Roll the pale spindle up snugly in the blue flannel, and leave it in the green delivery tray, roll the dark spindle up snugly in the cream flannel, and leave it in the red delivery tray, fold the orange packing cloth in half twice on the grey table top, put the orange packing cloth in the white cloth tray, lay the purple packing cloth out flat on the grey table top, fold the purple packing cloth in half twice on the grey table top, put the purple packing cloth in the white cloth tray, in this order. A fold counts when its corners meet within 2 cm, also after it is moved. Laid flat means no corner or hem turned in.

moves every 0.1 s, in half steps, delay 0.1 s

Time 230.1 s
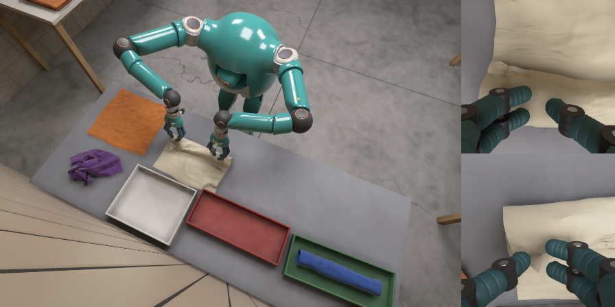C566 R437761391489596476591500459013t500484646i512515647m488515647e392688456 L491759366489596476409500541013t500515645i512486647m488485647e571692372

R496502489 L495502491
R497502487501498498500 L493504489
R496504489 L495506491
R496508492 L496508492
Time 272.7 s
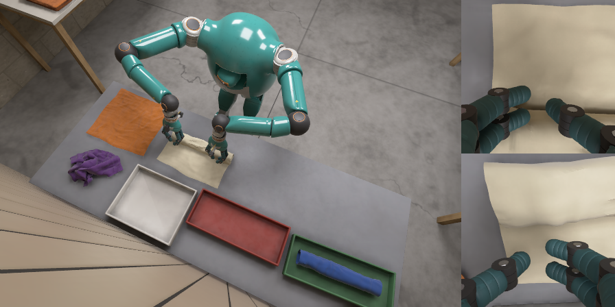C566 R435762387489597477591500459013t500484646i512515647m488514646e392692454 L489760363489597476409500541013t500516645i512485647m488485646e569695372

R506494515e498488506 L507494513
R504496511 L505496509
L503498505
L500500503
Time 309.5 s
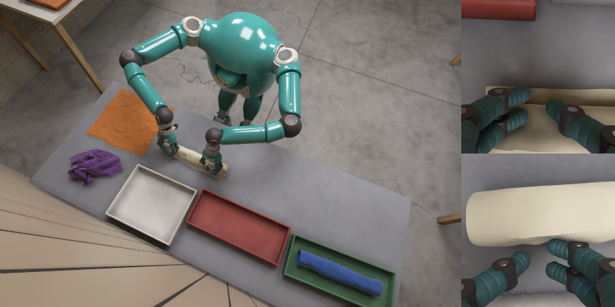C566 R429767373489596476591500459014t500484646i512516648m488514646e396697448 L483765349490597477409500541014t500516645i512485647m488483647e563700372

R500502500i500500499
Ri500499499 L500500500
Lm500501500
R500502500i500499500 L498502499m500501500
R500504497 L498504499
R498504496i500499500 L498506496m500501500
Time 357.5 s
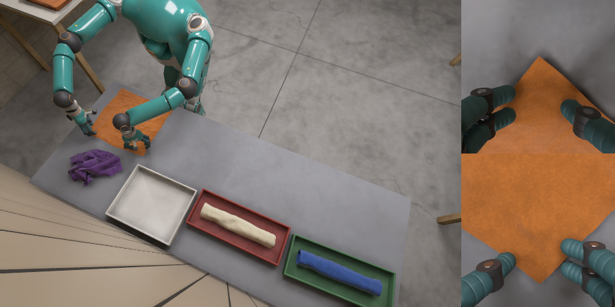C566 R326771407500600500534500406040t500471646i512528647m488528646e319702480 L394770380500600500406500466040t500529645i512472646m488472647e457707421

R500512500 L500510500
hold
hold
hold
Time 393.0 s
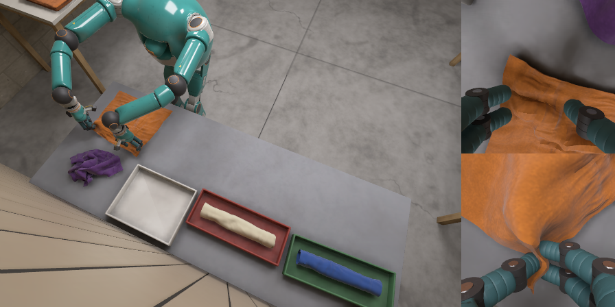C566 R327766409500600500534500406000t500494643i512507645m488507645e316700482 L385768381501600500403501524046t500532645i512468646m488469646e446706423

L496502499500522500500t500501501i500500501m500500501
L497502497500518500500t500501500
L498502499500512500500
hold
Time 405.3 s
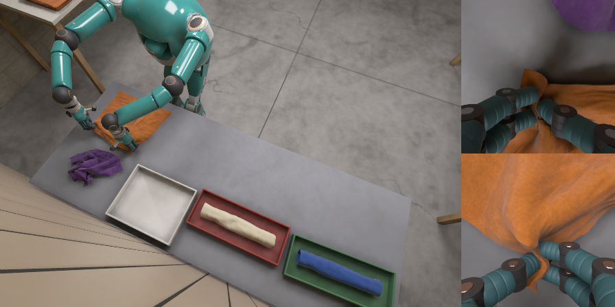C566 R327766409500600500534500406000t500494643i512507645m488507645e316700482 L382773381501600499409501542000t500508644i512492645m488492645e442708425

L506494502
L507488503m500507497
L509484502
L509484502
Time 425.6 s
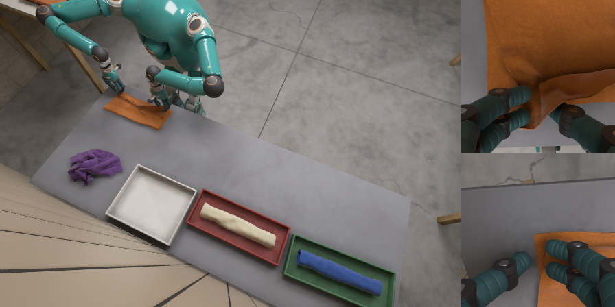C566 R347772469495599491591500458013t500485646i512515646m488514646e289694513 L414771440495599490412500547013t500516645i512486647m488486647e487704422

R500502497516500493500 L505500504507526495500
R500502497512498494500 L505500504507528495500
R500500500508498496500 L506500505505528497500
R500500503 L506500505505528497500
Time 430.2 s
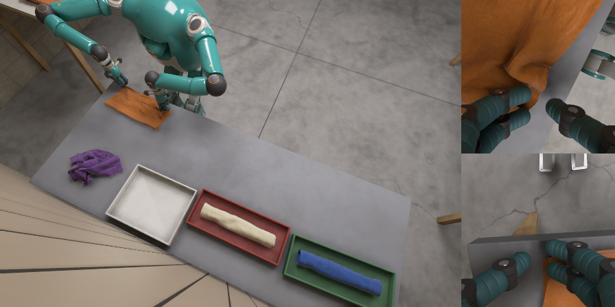C566 R350771481503600508591500458013t500485646i512515646m488514646e288694515 L420771444504599510508490599013t500516645i512486647m488486647e489702422

R501486498
R504486495
R506484489 L500500500
R508486486
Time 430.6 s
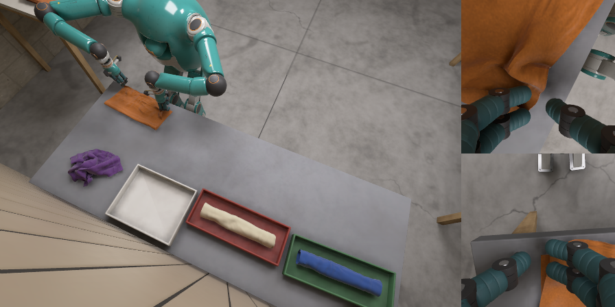C566 R351769481504600508591500458013t500485646i512515646m488514646e288692516 L420771444504599510508490599013t500516645i512486647m488486647e489702422

R511490483
R511492483
R507494485
R506496489
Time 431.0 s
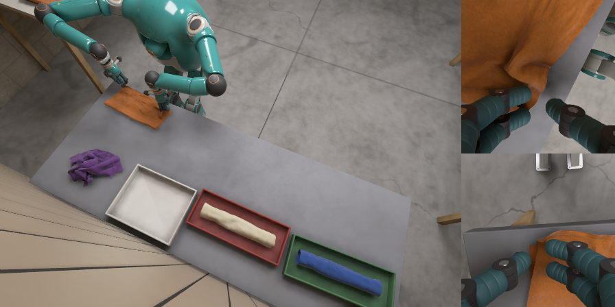C566 R353766477504600508591500458013t500485646i512515646m488514646e290692513 L420771444504599510508490599013t500516645i512486647m488486647e489702422

hold
R501500498
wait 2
R500500497500504500500t500499500i500501500m500501500
R501500496499510502500t500497500i500503500m500503500
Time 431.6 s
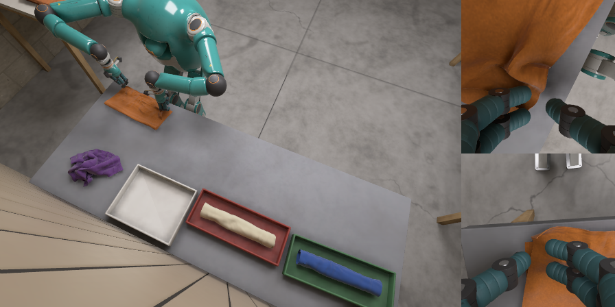C566 R353766476504600508591500458013t500485646i512515646m488514646e290692511 L420771444504599510508490599013t500516645i512486647m488486647e489702422

R502498494499516502500
R502498494499522502500t500496500i500504500m500504500
R502498491497526503500t500496500i500504500m500504500
R500498490497530503500t500496500i500504500m500504500
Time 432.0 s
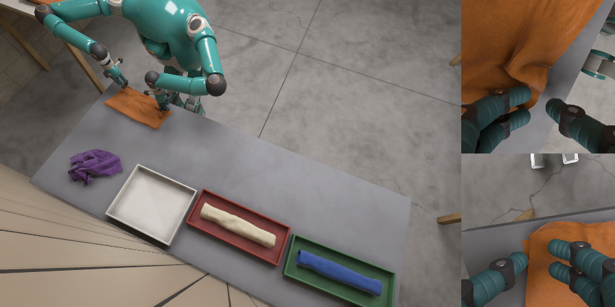C566 R354765475504600507585500448019t500482646i512517646m488517646e291692511 L420771444504599510508490599013t500516645i512486647m488486647e489702422

R500498490497532503500t500495500i500505500m500505500
R500500490497532503500
R500500490496532502500t500495500i500505500m500505500
R498500490496532502500e504492498
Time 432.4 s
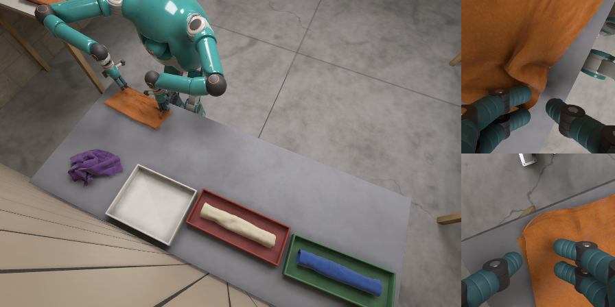C566 R354765473502600504571501430029t500476646i512523647m488523646e291692509 L420771444504599510508490599013t500516645i512486647m488486647e489702422

R498500490497532503500t500495500i500505500m500505500
R498498490497530503500
R499500492499530502500t500495500i500505500m500506500
R498500490499532502500m500504500
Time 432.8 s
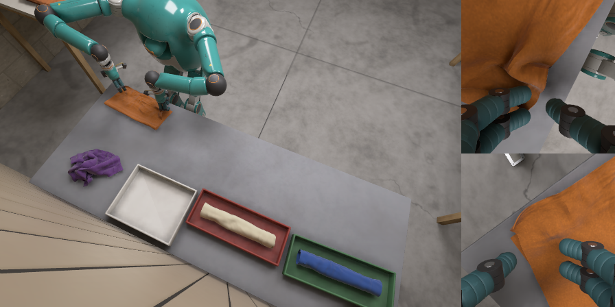C566 R353765471501600502553501415039t500471646i512528647m488528646e292691509 L420771444504599510508490599013t500516645i512486647m488486647e489702422

R496500492499532502500t500495500i500506500m500506500
R495500493499530502500i500504500m500503500
R495500493499530502500t500494500i500506500m500506500
R495502493499530502500t500496500i500504500m500503500
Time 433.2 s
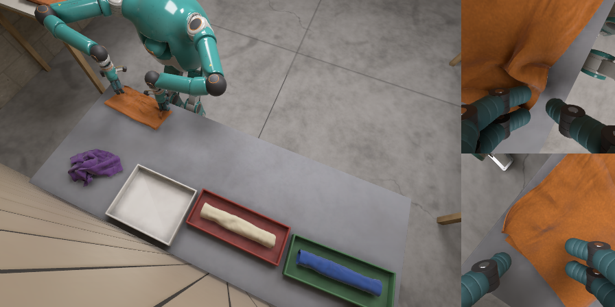C566 R353765469500600501534501406048t500467646i512532647m488532647e292691508 L420771444504599510508490599013t500516645i512486647m488486647e489702422

R495504493500530500500t500494500i500506500m500506500
R492504494500530500500t500497500i500504500m500504500
R491504495498530499500t500494500i500506500m500506500
R488504496498530499500t500496500i500504500m500504500
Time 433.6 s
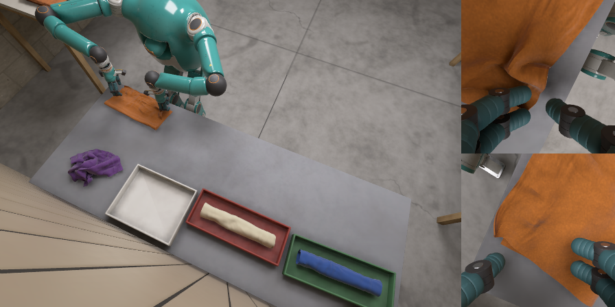C566 R352766468500600501512501401059t500461646i512538647m488537647e292692509 L420771444504599510508490599013t500516645i512486647m488486647e489702422

R488506496500530500500t500494500i500506500m500506500
R488506496500530500500i500504500m500504500e502496501
R488506496500530500500t500494500i500506500m500506500
R488506496500530500500t500496500i500504500
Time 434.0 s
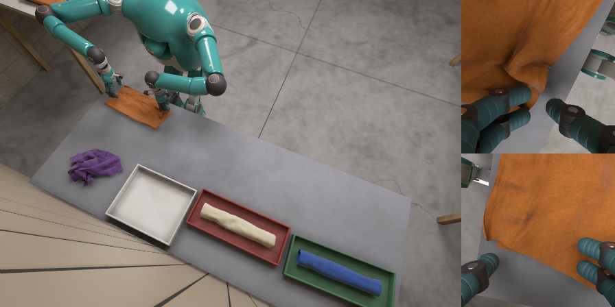C566 R349767467500600500487500401072t500455646i512544647m488544647e291692510 L420771444504599510508490599013t500516645i512486647m488486647e489702422

R487506497500528500500t500495500i500505500m500505500
R488506498500524500500m500504500
R491504498500518500500t500497500i500503500m500504500
R496502499500512500500i500502500m500502500
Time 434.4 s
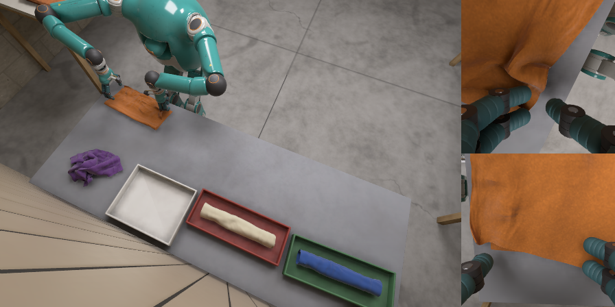C566 R346768466500600500468500405082t500450646i512549647m488549647e290692511 L420771444504599510508490599013t500516645i512486647m488486647e489702422

R497502500
hold
hold
hold
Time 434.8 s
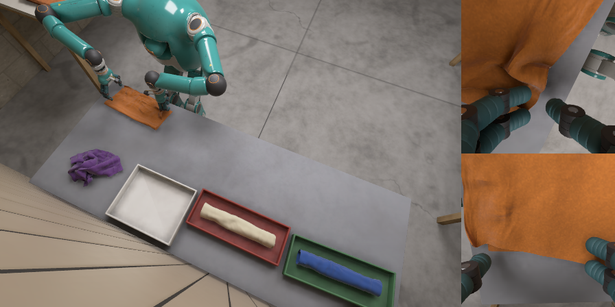C566 R345769466500600500461500408086t500448646i512551647m488551647e290692512 L420771444504599510508490599013t500516645i512486647m488486647e489702422

R500500500499500502500
R501502498
R501504498496500502500
R500508497493500502500
R498510499493500502500
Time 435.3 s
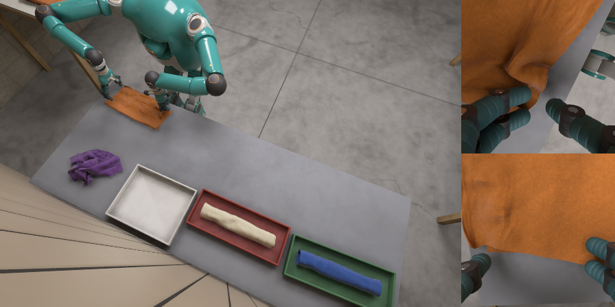C566 R345769465499600499461499408086t500448646i512551647m488551647e290693512 L420771444504599510508490599013t500516645i512486647m488486647e489702422

R498510499
R500510500
R501510498
R501510498
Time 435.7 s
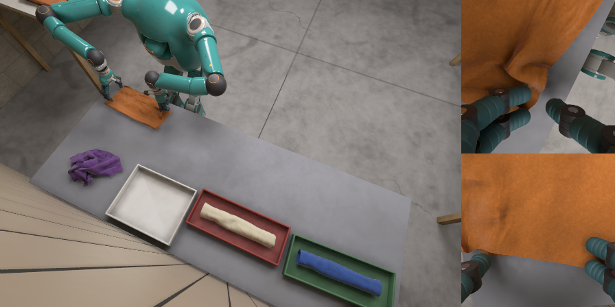C566 R345771465498600496461495408086t500448646i512551647m488551647e290694512 L420771444504599510508490599013t500516645i512486647m488486647e489702422

R500508500
hold
hold
hold
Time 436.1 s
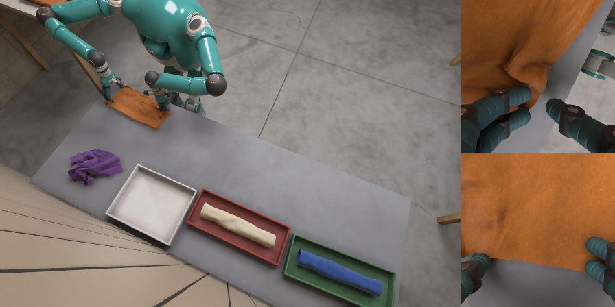C566 R345773465498600496461495408086t500448646i512551647m488551647e290695512 L420771444504599510508490599013t500516645i512486647m488486647e489702422

hold
R500502500
R500504500
R500504500
R498504499
R498504499
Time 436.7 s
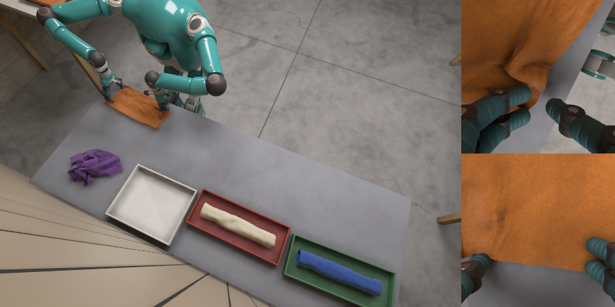C566 R345773465498600496461495408086t500448646i512551647m488551647e290695512 L420771444504599510508490599013t500516645i512486647m488486647e489702422

R500504500
R500504500
hold
hold
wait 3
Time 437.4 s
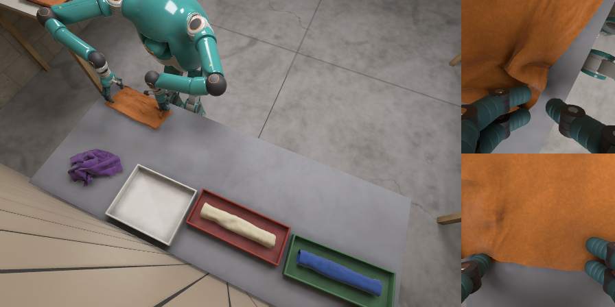C566 R345774465498600496461496408086t500448646i512551647m488551647e290695511 L420771444504599510508490599013t500516645i512486647m488486647e489702422

hold
R500504500500500500500t500499499
R498506499503500500500
R498504499
R500502500
hold
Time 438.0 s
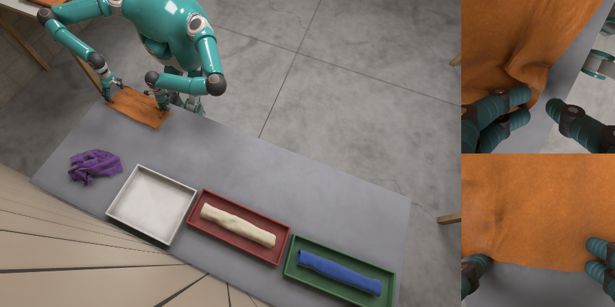C566 R345774465499600498461497408087t500447645i512551647m488551647e290696511 L420771444504599510508490599013t500516645i512486647m488486647e489702422

Rt500500501m500501500
hold
R500504500
hold
Rm500501500
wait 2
Ri500501500m500502500
R500502500
R498502499t500498501i500502500m500504500
hold
R500504497500500500500t500497500i500503500m500504500
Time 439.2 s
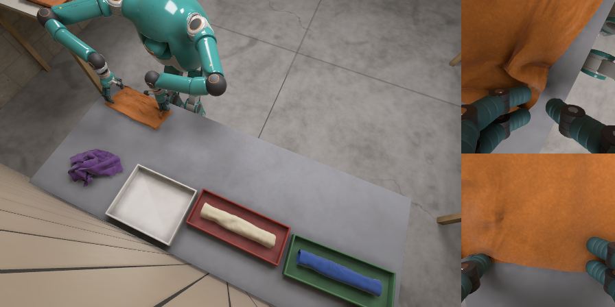C566 R345774465499600498461497408088t500447646i512552647m488552647e290696511 L420771444504599510508490599013t500516645i512486647m488486647e489702422

R500504497t500497500i500502500m500501500
Rt500496500i500502500m500501500
R498502499t500496500
R498504499t500496499i500502500m500502500
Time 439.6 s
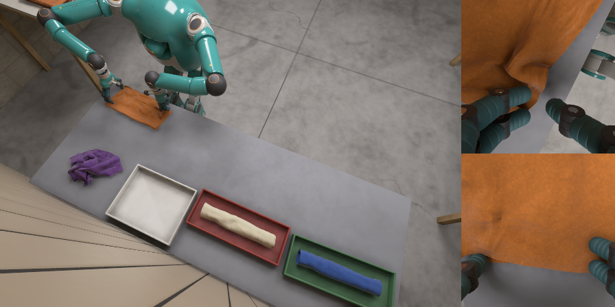C566 R345774464499600498461498408092t500445646i512554647m488555647e290696511 L420771444504599510508490599013t500516645i512486647m488486647e489702422

R498504499t500496499
hold
R500502500m500502500
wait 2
Rt500499500m500502499
hold
R500504500501500498500
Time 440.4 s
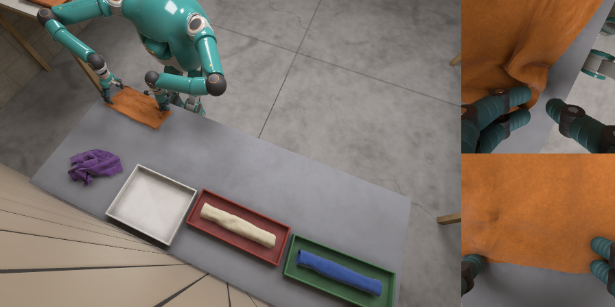C566 R345774464499600498461498408097t500442645i512555647m488556647e290696511 L420771444504599510508490599013t500516645i512486647m488486647e489702422

R500506500504500498500t500499500m500501500
Rt500500501m500499500
R500506500503500500500t500500501i500501500
R500504500t500501500m500499501
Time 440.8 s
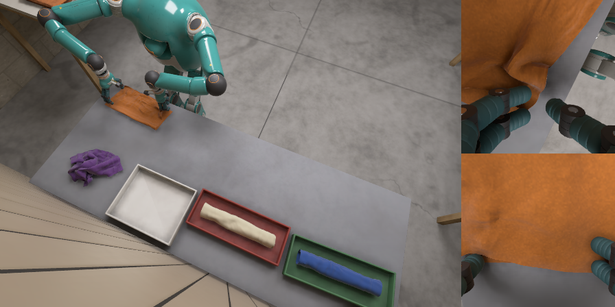C566 R345774464499600499461499408097t500441646i512555647m488557646e290696510 L420771444504599510508490599013t500516645i512486647m488486647e489702422

hold
hold
Rt500501500i500502500
Rt500501500
R500504500m500498500
Rt500501500
Rt500501500
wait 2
Rt500499500i500502500m500499501 L500500500
R500504500m500500501
R500504497t500498500i500504499m500501501
hold
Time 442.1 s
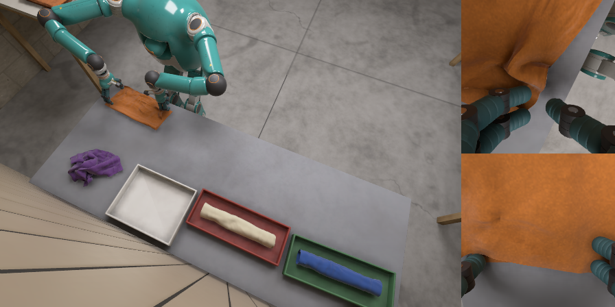C566 R345774464499600499461499408097t500443645i512557647m488557647e291696510 L420771444504599510508490599013t500516645i512486647m488486647e489702422

Rt500498500i500504499m500502500
R498506499i500503500m500502500
R500504497t500498500i500503500m500503500
R500504497t500498500m500504500
Rt500497500i500503500m500505500
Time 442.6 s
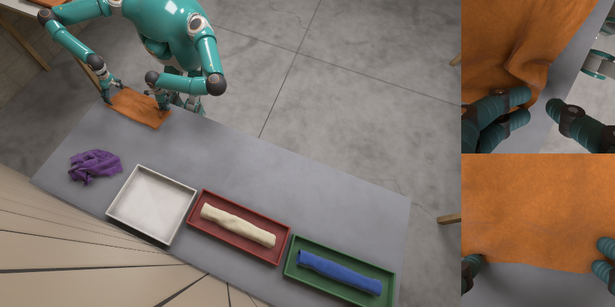C566 R344774463499600499461499408101t500441645i512561646m488558647e291696510 L420771444504599510508490599013t500516645i512486647m488486647e489702422

R498504499i500502500
R498504499i500500501
Ri500498500
hold
Ri500498500m500502499
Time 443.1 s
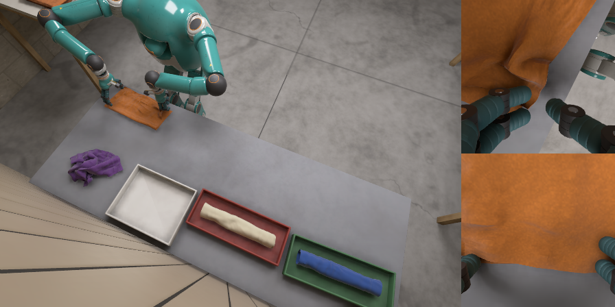C566 R344774463499600500461499408106t500438645i512561646m488561647e291696510 L420771444504599510508490599013t500516645i512486647m488486647e489702422

hold
R500500500500500500500
R500498500501500498500
R498496499m500501500
R500492500t500501500m500499500
R500488500
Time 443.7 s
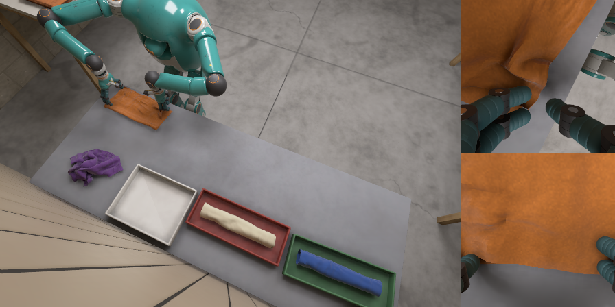C566 R344774463500600500461500408107t500438645i512560647m488562646e291696510 L420771444504599510508490599013t500516645i512486647m488486647e489702422

R500484500m500498500
R500484497
R498486496
R497488495
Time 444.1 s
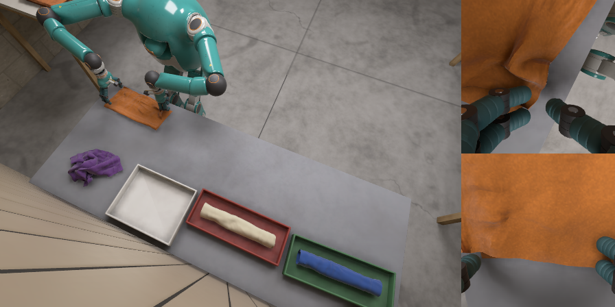C566 R344771463500600500461500408105t500438645i512560647m488561646e291694510 L420771444504599510508490599013t500516645i512486647m488486647e489702422

R498490496
R500494497
hold
hold
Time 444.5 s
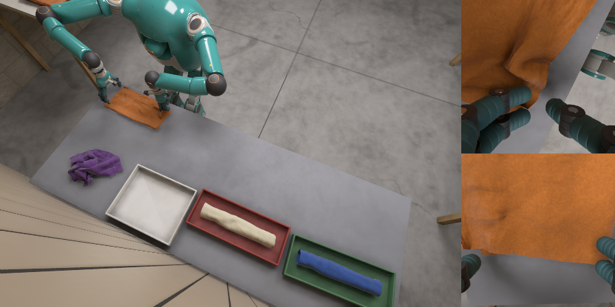C566 R344769462500600500461500408105t500438645i512560647m488561646e291693510 L420771444504599510508490599013t500516645i512486647m488486647e489702422

Rt500501500i500499500m500499500
hold
R499500502t500502500i500497500m500497500
Rt500503501m500496501
R499502504t500501500
R499504504500500503500i500498500
R498504506t500506501i500494501m500494501
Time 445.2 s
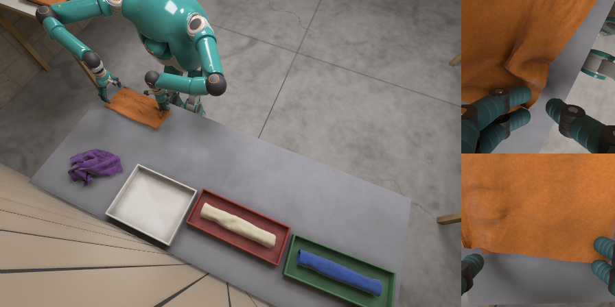C566 R344769462500600500461500408099t500441646i512558646m488557647e290693511 L420771444504599510508490599013t500516645i512486647m488486647e489702422

R499504504t500504500i500495500m500496500
R499504504t500504500i500495500m500496500
R497506503i500496499m500497499
R499506502500500503500t500502500i500495500m500496500
